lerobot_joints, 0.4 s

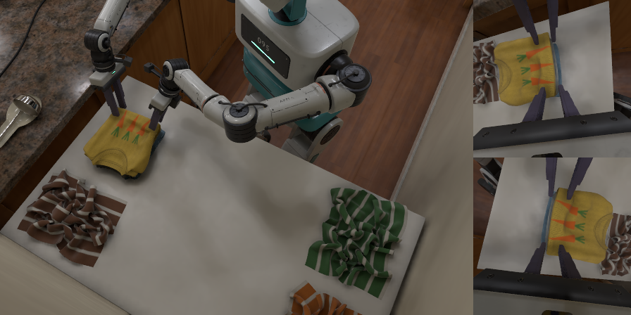R joints 89 62 -101 91 -79 61 -95, 521 -301 873, 16 29 -94, 84 47 29, 34. L joints 90 -14 -105 78 -111 71 36, 452 -177 873, 38 -12 -92, -84 -46 -29, 34. Torso joints 363. Base. Camera 699 575 2121, -27 -34 -90, -78 62 0
{"right_j1.pos": 89.0, "right_j2.pos": 61.6, "right_j3.pos": -101.4, "right_j4.pos": 91.3, "right_j5.pos": -79.4, "right_j6.pos": 61.3, "right_j7.pos": -94.9, "right_grip.pos": 26, "left_j1.pos": 90.1, "left_j2.pos": -14.5, "left_j3.pos": -104.6, "left_j4.pos": 78.4, "left_j5.pos": -111.2, "left_j6.pos": 71.1, "left_j7.pos": 36.0, "left_grip.pos": 26, "t1.pos": 363.0, "forward.pos": 0.0, "left.pos": 0.0, "turn_left.pos": 0.0}

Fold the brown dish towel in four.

{"right_j1.pos": 90.2, "right_j2.pos": 62.2, "right_j3.pos": -100.7, "right_j4.pos": 91.7, "right_j5.pos": -79.0, "right_j6.pos": 63.0, "right_j7.pos": -94.8, "right_grip.pos": 26, "left_j1.pos": 91.3, "left_j2.pos": -14.2, "left_j3.pos": -103.6, "left_j4.pos": 79.3, "left_j5.pos": -110.3, "left_j6.pos": 72.1, "left_j7.pos": 36.0, "left_grip.pos": 26, "t1.pos": 363.0, "forward.pos": -0.1, "left.pos": 0.0, "turn_left.pos": 0.0}
